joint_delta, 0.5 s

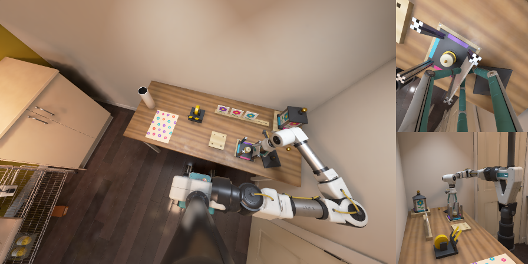R joints 70 90 -74 122 -91 84 -53, 345 -368 936, 0 4 -100, -10 -99 -4, 0, tips 0 -7 200, 6 4 199, -3 4 199. Torso joints 369. Base. Camera 54 -1 1869, 35 7 -93, 19 -98 -1

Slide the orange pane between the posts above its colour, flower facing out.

R502500505501503505500499t500500500i501500500m499500500 B500500500
